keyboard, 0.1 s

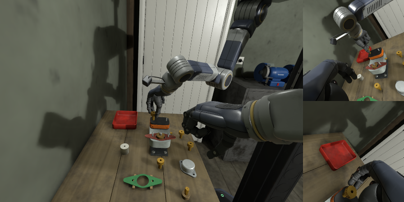R 29 295 565, -1 100 0, -46 0 89, 27, tips 15 26 124, 24 67 125, 6 68 125, -10 40 66, -21 39 59. L 126 209 276, -17 95 27, 50 31 -81, 55, tips 15 -12 124, 24 -82 125, 6 -82 126, -10 -40 66, -21 -39 60. Base. Camera 430, 2 39 92, 100 -6 0

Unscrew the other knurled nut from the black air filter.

R> e5 x8
